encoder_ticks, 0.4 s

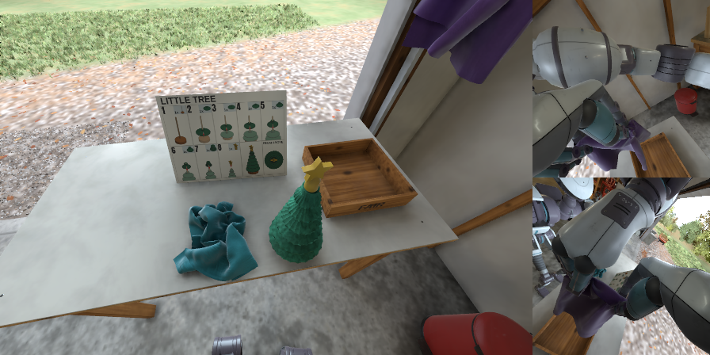R joints 139 48 -68 67 130 -114 -59, 688 -341 604, 2 1 -100, -21 98 1, 0, tips 22 46 154, 29 65 155, 4 60 154. L joints 153 -2 -83 71 121 -68 0, 584 -364 603, 1 0 -100, -20 98 0, 0, tips 21 -42 154, 31 -60 154, 7 -57 153. Torso joints 418. Base. Head 0 52. Camera 219 -1 563, 62 0 -78, 0 -100 0
3627,2594,1273,2813,3525,750,1382,0,22,46,154,29,65,155,4,60,154,3787,2028,1106,2851,3421,1269,2049,0,21,-42,154,31,-60,154,7,-57,153,418,0,0,2048,2048,2635

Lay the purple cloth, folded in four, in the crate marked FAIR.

3627,2593,1272,2814,3525,750,1384,0,26,84,137,29,41,143,7,49,148,3787,2030,1107,2854,3422,1270,2049,0,25,-80,137,28,-37,143,7,-49,148,418,29,-52,2035,2047,2635
